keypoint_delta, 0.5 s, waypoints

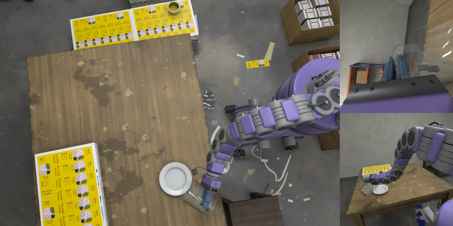R 156 1342 -136, -27 19 -94, -33 90 27, 12. Base. Camera 1561, 0 98 21, 100 0 0

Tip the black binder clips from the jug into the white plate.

R469529529497484502512466489 B500500500
